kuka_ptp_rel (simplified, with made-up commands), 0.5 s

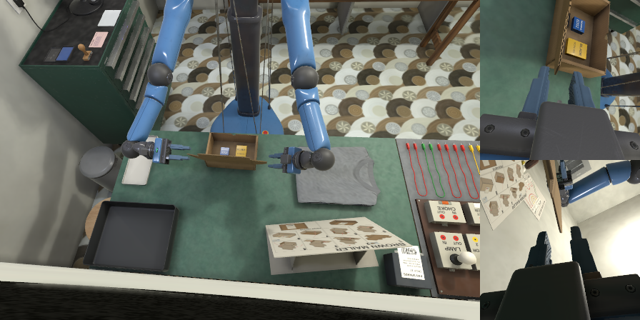R joints 14 56 24 88 -103 99, 690 -143 252, 0 100 0, -94 0 33, 28. L joints 12 60 30 44 -112 -85, 666 189 185, -23 -71 -67, -94 0 33, 28. Torso joints 653. Base. Camera 1107 158 1088, -43 -10 -90, -11 99 -6

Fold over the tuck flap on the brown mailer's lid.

R: PTP_REL {A1 -1.97, A2 -3.94, A3 8.02, A4 1.23, A5 1.48, A6 3.07}
L: PTP_REL {A1 -1.13, A2 -4.53, A3 6.80, A4 0.71, A5 0.08, A6 1.72}
